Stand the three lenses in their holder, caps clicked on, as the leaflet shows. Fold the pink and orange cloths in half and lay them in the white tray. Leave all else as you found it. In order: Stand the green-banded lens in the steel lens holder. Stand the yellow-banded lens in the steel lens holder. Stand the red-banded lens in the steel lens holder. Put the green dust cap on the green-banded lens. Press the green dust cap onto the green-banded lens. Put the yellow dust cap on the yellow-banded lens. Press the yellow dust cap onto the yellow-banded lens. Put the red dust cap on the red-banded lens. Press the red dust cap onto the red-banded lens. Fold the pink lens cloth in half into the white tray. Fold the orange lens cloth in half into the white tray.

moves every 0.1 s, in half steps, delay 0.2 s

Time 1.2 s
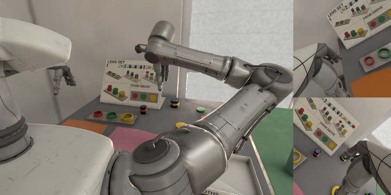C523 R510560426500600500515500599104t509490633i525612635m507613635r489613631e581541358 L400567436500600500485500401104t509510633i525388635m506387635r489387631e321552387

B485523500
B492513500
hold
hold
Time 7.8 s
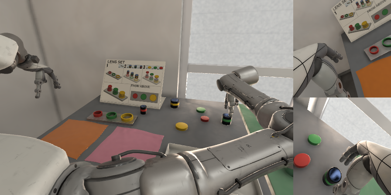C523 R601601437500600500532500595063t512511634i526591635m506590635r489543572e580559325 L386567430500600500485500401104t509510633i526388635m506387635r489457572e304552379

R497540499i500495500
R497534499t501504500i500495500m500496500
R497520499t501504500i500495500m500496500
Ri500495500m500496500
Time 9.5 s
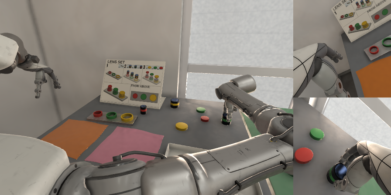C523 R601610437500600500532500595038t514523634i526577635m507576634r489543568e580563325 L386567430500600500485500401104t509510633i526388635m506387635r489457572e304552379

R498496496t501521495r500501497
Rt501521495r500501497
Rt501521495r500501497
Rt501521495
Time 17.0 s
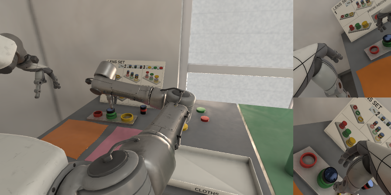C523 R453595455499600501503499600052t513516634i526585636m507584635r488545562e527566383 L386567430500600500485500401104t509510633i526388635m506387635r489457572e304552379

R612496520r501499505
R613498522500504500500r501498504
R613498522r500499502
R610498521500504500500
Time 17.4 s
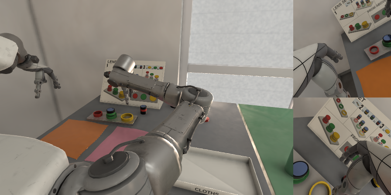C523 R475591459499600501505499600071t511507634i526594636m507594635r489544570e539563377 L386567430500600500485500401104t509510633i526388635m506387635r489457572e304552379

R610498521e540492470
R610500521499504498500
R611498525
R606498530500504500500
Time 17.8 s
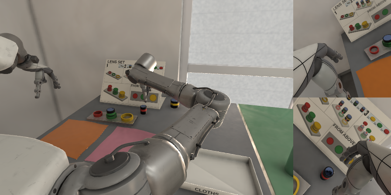C523 R499591464499600501508499600071t511507634i526594636m507594635r489543571e549562369 L386567430500600500485500401104t509510633i526388635m506387635r489457572e304552379

R605498540
R599498550502504499500
R592498558
R585504563501504497500
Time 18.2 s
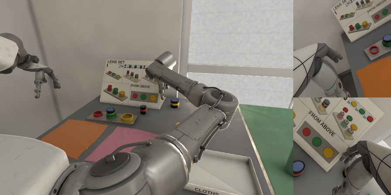C523 R522591472499600500510500600071t511507634i526594636m507594635r489543571e553561366 L386567430500600500485500401104t509510633i526388635m506387635r489457572e304552379

R575522560
R557540549502504499500
R532546526
R511540508
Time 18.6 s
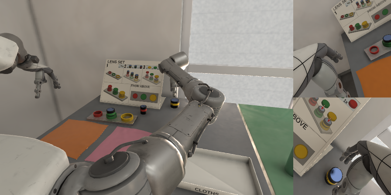C523 R540594485499600499512501599071t511507634i526594636m507594635r489543571e546560372 L386567430500600500485500401104t509510633i526388635m506387635r489457572e304552379

R502522499
hold
R496498497
hold
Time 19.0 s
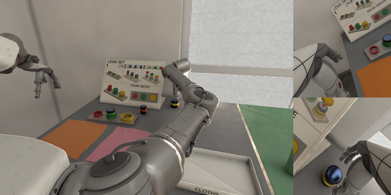C523 R543601488499600500513500599071t511507634i526594636m507594635r489543571e542564375 L386567430500600500485500401104t509510633i526388635m506387635r489457572e304552379

hold
hold
R498498496
R495498496
hold
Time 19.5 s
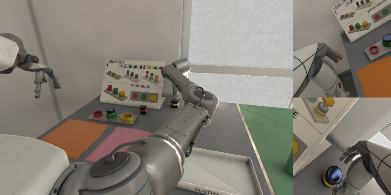C523 R542601488500600500513500599071t511507634i526594636m507594635r489543571e542564375 L386567430500600500485500401104t509510633i526388635m506387635r489457572e304552379

hold
hold
R501516497t500501500i500499500m500498500
R502532499t501504500i500497500m500495500e492514502
R500540500e491516505
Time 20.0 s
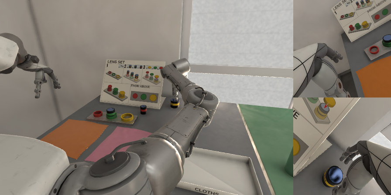C523 R542601488500600500513500599071t511507634i526594636m507594635r489543571e543564375 L386567430500600500485500401104t509510633i526388635m506387635r489457572e304552379

R500532500t501504500i500497500m500495500
R499520498t501504500i500496500m500495500
Rt501504500m500495500
Rt501504500i500496500m500495500
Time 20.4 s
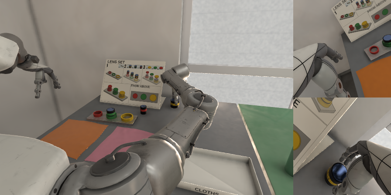C523 R542609488500600500513500599064t512510634i525591636m507589635r489543571e542567374 L386567430500600500485500401104t509510633i526388635m506387635r489457572e304552379

R500498496t501504500i500496500m500495500
R500498496t501504500i500495500m500495500
Rt501504500i500495500m500495500
Rt501504500i500494500m499500500
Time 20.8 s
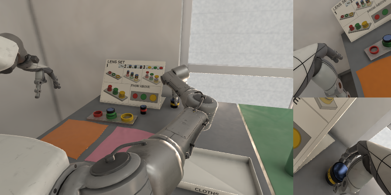C523 R542610488500600500513500599054t513515634i525587636m507583635r489543571e542568374 L386567430500600500485500401104t509510633i526388635m506387635r489457572e304552379

Rt500499500i500494500m500501500
Rt500504499i500497499m500497499
Rt501513498i499494498m500493498r500501498
Rt502522496i499491498m500489497r500500497
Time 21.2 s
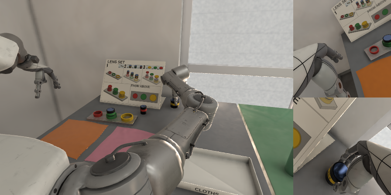C523 R542610488500600500513500599050t513516634i526582636m507582635r489543571e543568374 L386567430500600500485500401104t509510633i526388635m506387635r489457572e304552379

Rt502523496i499490498r500500497
R500492496t502522496i499488498m500489497r500500497
R498474496t501522496r500500497
R499450498t501522496r500500497
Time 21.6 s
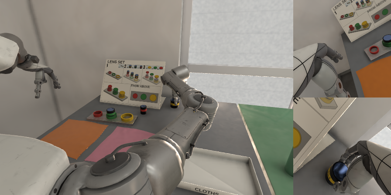C523 R542610488500600500513500599046t513519634i526581635m507580635r489543568e543568374 L386567430500600500485500401104t509510633i526388635m506387635r489457572e304552379

R498422496t501522496r500501497
R494402492t502522496r500501497
R474402480500498500500t502522496r500501497
R449418468500496500500t502522496r500501497
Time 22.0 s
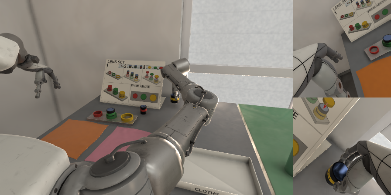C523 R542598488500600500513500599046t513518634i526581635m507580635r489544564e542563375 L386567430500600500485500401104t509510633i526388635m506387635r489457572e304552379

R427450457500496500500t502522496e521482484
R413480446t502522496r500501499e527494479
R407496443500496500500t502522496r500501499
R404500442t502522496
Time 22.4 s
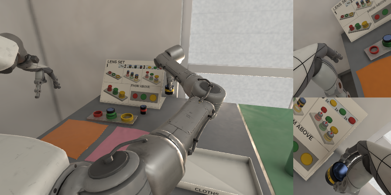C523 R530584481500600501511499599046t513518634i526581635m507580635r489545561e546556372 L386567430500600500485500401104t509510633i526388635m506387635r489457572e304552379

R404498442498496501500t502522496
R402500443496496502500t502522496
R403500445498496501500t502522496
R402500443498496501500t502522496
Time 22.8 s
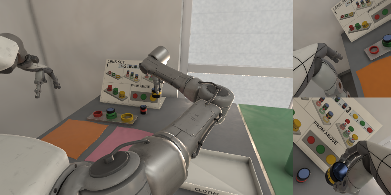C523 R510584470501600501509499600046t513518634i526581635m507580635r489546560e550558368 L386567430500600500485500401104t509510633i526388635m506387635r489457572e304552379

R404498442498496501500t502522496
R405498444498496501500t502522496e480500517
R405504444499496503500t502522496e475500518
R408518447498496501500t502522496
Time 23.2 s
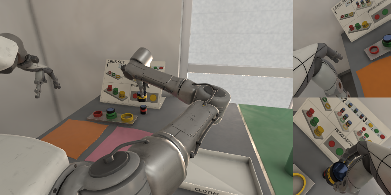C523 R490584458501600501506499600046t513518634i526581635m507580635r489546560e549559370 L386567430500600500485500401104t509510633i526388635m506387635r489457572e304552379

R430546458498496501500t502522496
R456562473t502522496
R481568485498498501500t502522496
R494550494t502522496
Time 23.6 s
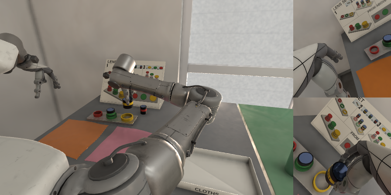C523 R473591449500600501504499600046t513518634i526581635m507580635r489546560e544561373 L386567430500600500485500401104t509510633i526388635m506387635r489457572e304553380

R500524496t502522496
R501506497t502522496
Rt502522496
Rt502522496m500490498
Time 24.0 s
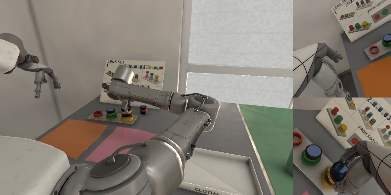C523 R471600448500600500503500600046t513518634i526581635m507580635r489546560e544568373 L386567430500600500485500401104t509510633i526388635m506387635r489457572e304553380

Rt502522496
Rt502522495
R504496498t502522495
Rt502522495
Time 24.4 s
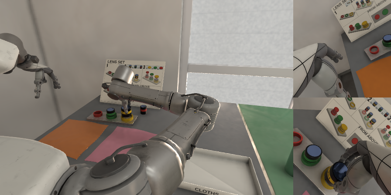C523 R471601448500600500503500600046t513518634i526581635m507580635r489546560e544568373 L386567430500600500485500401104t509510633i526388635m506387635r489457572e304553380

Rt502522496
Rt502522496
Rt502522496
Rt502522496
R501498497t502522496
R501502497504500498500t502522496
R501504497t502522496
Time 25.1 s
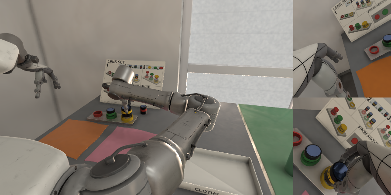C523 R472600448500600500503500600046t513518634i526581635m507580635r489546560e544568373 L386567430500600500485500401104t509510633i526388635m506387635r489457572e304553380

R501506497t502522496
R501508497t502522496
R501508497t502522496
R501508497t502522496
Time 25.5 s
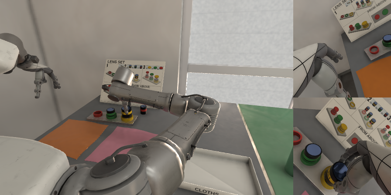C523 R472602448501600501503499600046t513518634i526581635m507580635r489546560e544569373 L386567430500600500485500401104t509510633i526388635m506387635r489457572e304553380

R501508497t502522496
R501508497t502522496
R501508497t502522496
R501506497t502522496
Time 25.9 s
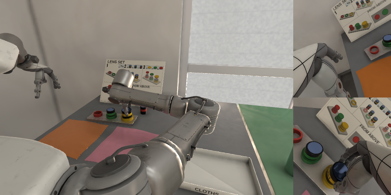C523 R472604448501600501503499600046t513518634i526581635m507580635r489546560e544571373 L386567430500600500485500401104t509510633i526388635m506387635r489457572e304553380

Rt502522496m499489497
R502498499t502522496
Rt502522496
Rt502522496m500490497
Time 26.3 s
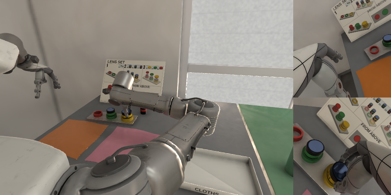C523 R472606448501600501503499600046t513518634i526581635m507580635r489546560e544572373 L386567430500600500485500401104t509510633i526388635m506387635r489457572e304553380

R501498497t501511498i499494499m500495498 L512500501t501495501i500504501m500503500
R501500497t500499500i500499500m501500500 L531506506500502500500t501491501i500508501m500507500
Ri500501500m500501500 L554512517t502489500i500510500m500510500
R501496497 L577518525500504500500t502490500i500510500m500511500
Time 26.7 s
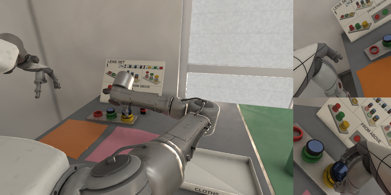C523 R472606448501600501503499600046t513518634i526581635m506580635r489546560e544572373 L387567430500600500485500401104t509509633i526389635m506388635r489457572e305553380

R504484498t500500499i500501500m500501500 L593520530500504500500t502491500i500509499m500511500
R508466498t500499500i500501500m500501500 L600522531502504499500t502490500i500510500m500511500
R526458502t499496500i500505500m500505500r500500501 L600522531502504499500t502489500i500511500m500511500
R557460510500502500500t499493500i500508500m500510500r500498505 L598522532502506499500t500497500i500502500m500502500r500500499
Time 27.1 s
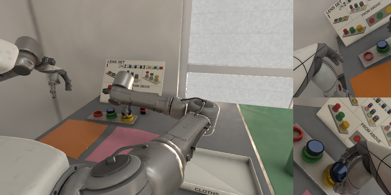C523 R472605448501600501503499600050t513516634i526583635m506581635r489546560e544571373 L401571436500600499483499401078t511496634i526402636m506401635r489457572e317556391

R584474517500504500500t499491500i499510500m500512500r500499506 L598522532t501487499i499507500m500507499r500500497
R598490518500506500500t499494500r500499506e542492464 L598524532502504499500t500499500i500502500m500502500r500500499
R603500520500506500500r500499506e540494465 L598524532502504499500t500497500
R603502520500506500500e538496464 L598522532502506499500t499503501i501500500m500501501r500500502
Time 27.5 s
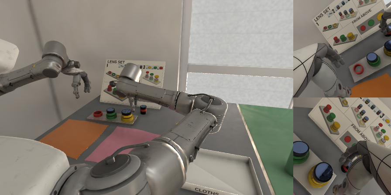C523 R482598450501600501504499600064t512510634i526591635m507590635r489545564e550567369 L422576443500600499480499402061t513486634i525410636m506409635r489457571e336559401

R602502521501506502500i500501500r500499503e532502467 L596524533t500501500r500500501
R602500521503506501500t500501500r500500502e528498472 L597520535504504498500t500501500
R601504519502506499500r500500501 L596524533504506498500
R601504519502506499500 L596524533
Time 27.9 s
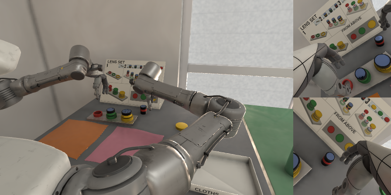C523 R504598455501600501508499600071t511506634i525594635m507594635r489544570e558566361 L443581450499600498476498403056t513485634i526413636m506413636r489457571e355561407

R599502520502506499500 L595522534504504498500
R601502519500506500500 L595522534504504498500
R599500520500506500500 L595522534501506497500e597496492
R599500520502506499500 L595522534
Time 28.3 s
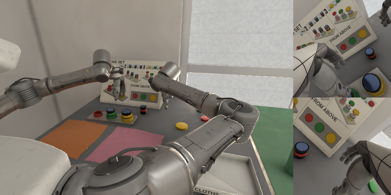C523 R527600460501600501513498599071t511507634i525595635m507594635r489544571e563566355 L464586458499600499473499404056t513485634i526413636m506413636r489457571e375562409

R599502520502506499500 L589526532504504498500
R599502520502506499500e496496502 L580536528504504498500
R599502520502506499500 L556542520503504496500
R597500521501506497500 L526542511
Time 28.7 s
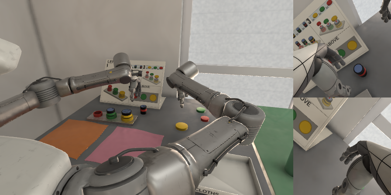C523 R549601465500600501517499599071t512507634i525595635m507594635r489544571e565565353 L485592465499600499470498405056t513485634i526413636m506413636r489457571e397561405

R590506520501506497500 L506532503504502498500
R584518517502506499500
R563528512502504499500
R531534504
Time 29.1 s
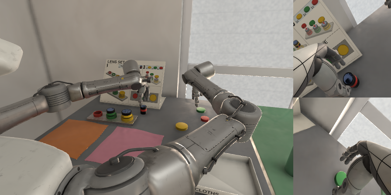C523 R570602470500600501521499598071t512507634i525595635m507594635r489544571e563564356 L493601468500600500468500405056t513485634i526413636m506413636r489457571e406564403

R507528501 L496498497
R497514499
hold
hold
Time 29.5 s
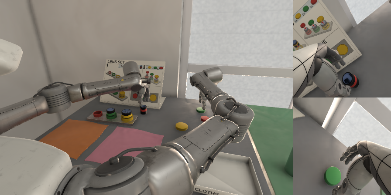C523 R579609472500600502522499597071t512507634i525595635m507594635r489544571e561567358 L494601468500600500467500405056t513485634i526413636m506413636r489457571e406565403

hold
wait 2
R494496497 L495496496
hold
R495496496 L495496496
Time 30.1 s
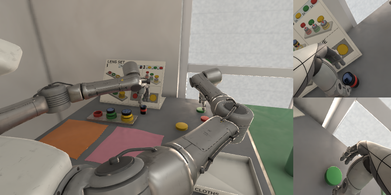C523 R579610472500600502522498597071t512507634i525595635m507594635r489544571e561568358 L493601468500600500467500405056t513485634i526413636m506413636r489457571e406565403

hold
hold
L496516500t500499500i500501500m500502500
L496532500t501496500i500505500m500505500
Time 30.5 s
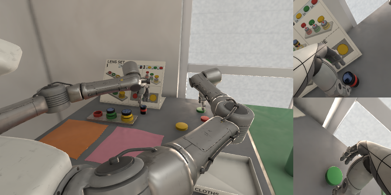C523 R579609472501600502522498597071t512507634i525595635m507594635r489544571e561568358 L493601468500600500467500405056t513485634i526413636m506413636r489457571e405565403

L496540502t501495500m500506500
L496536500i500505500m501506500
L496522497t501496500i500506500m501506500
Lt501496500i500506500m500506500
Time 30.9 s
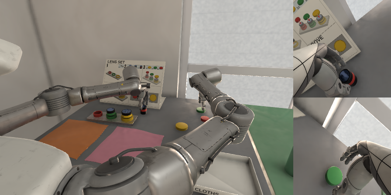C523 R579610472500600502522498597071t512507634i525595635m507594635r489544571e561568358 L493608469500600500467500405047t513481634i526417636m506419636r489457571e405568403

Li500506500m500506500
Lt501496500i500506500m500506500
Lt501496500i500506500m500506500
Lt500499500i500506500m500501499
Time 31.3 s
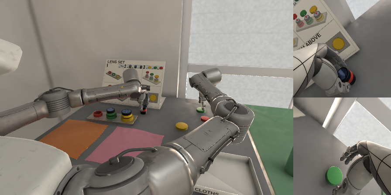C523 R579609472500600502522498597071t512507634i525595635m507594635r489544571e561568358 L493610469500600500467500405036t514477634i526424636m507426636r489457571e405570403

Lt500499500i499502500m500502499
Lt501490498i499504499m500505498r500500499
Lt502482496i498507497m499509497r500500497
Lt501483496
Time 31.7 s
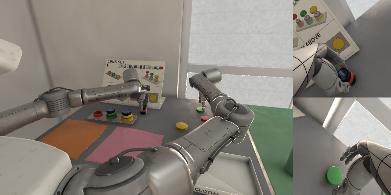C523 R579609472500600502522498597071t512507634i525595635m507594635r489544571e561568358 L493610469500600500467500405033t514477634i526428636m507428636r489457571e405570403

Lt501483497i499508498r500500497
Lt501484497r500500497
L496494497t501483496i499509498m500508497r500500497
L496476497t501483496m500509497r500500497e506480499
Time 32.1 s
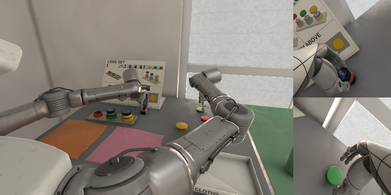C523 R579609472500600502522498597071t512507634i525595635m507594635r489544571e561568358 L493610469500600500467500405031t514475634i526428635m506429635r489457568e405570403

L494454497t501483496r500499497
L481432494t501482495i499510497r500499497
L463420495t501480495i499511497m500510497r500499497
L441424491499498498500t501478494i498512497m500511496
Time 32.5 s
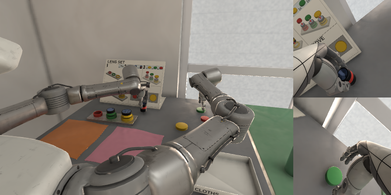C523 R579609472500600502522498597071t512507634i525595635m507594635r489544571e561568358 L492604468500600500467500405030t514475634i526428636m506429635r489456564e404567403

L418442487497496499500t501478494r500499498
L403466483498496501500t501478494
L397486484498496501500t501478494r500498499e406504515
L396496483498494501500t501478494e404508507
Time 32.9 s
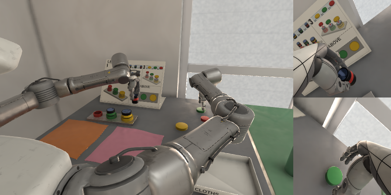C523 R578609472500600502522498597071t512507634i525595635m507594635r489544571e561568358 L479590467501600500469501405030t514475634i526428636m506429635r489455561e393562407

L394498484498494501500t501478494e407510504
L394498484498496501500t501478494
L394500484498496501500t501478494
L394500484498494501500t500478494
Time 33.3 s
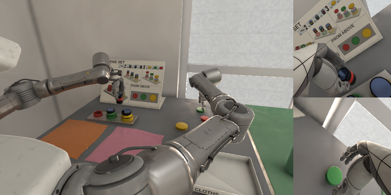C523 R579610472500600502522498597071t512507634i525595635m507594635r489544571e561567358 L457589463500600501473501404030t514475634i526428636m506429635r489453560e371563409

L398504482t500478494
L410524484498496501500t500478494
L430544487498496501500t500478494e435526480
L458550493t500478494
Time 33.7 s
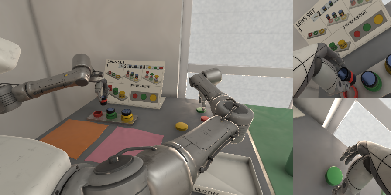C523 R578609472500600502522498597071t512507634i525595635m507594635r489544571e561568358 L436590460501600501476501403030t514475634i526428636m506429635r489453560e351566406

L483542498t500478494
L495524498t500478494
Lt500478494
Lt500478494
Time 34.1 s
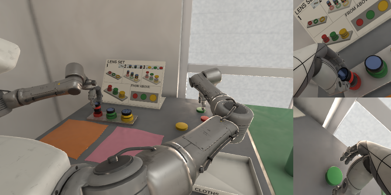C523 R578609472500600502522498597071t512507634i525595635m507594635r489544571e561568358 L429600459500600500477500403030t514475634i526428636m506429635r489453560e341572403

Lt500478494
L499498498t500478494
L497502499t500478494
L497506499503500501500t499478494
L497508499t499478494
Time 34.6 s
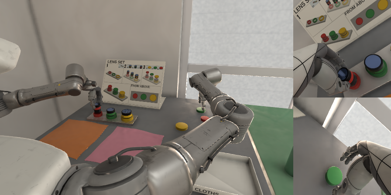C523 R578609472500600502522498597071t512507634i525595635m507594635r489544571e561568358 L429600459500600500477500403030t514475634i526428636m506429635r489453560e341572403

L496508497t499478494
L496510497t499478494
L499510498t499478494
L499508498t499478494
